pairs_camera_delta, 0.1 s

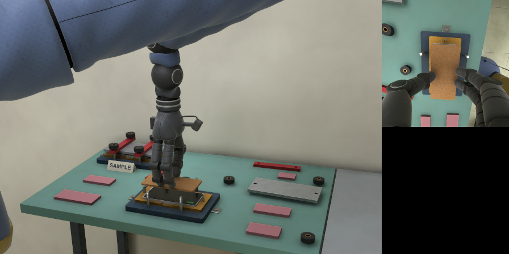R -51 124 1201, 2 95 30, -35 29 -89, 43, tips 0 -33 177, 15 32 178, -15 32 178. Base. Camera 1376, -2 -95 -31

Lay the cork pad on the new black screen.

position x=+3 y=+15 z=+5 rotation rx=+0.1 ry=+0.1 rz=-0.3 grip=-15 thumb thumb_x=+0 thumb_y=+5 thumb_z=-1 index index_x=+0 index_y=-4 index_z=-1 middle middle_x=+0 middle_y=-4 middle_z=-1 | base forward=+0 left=+0 turn_left=+0.0
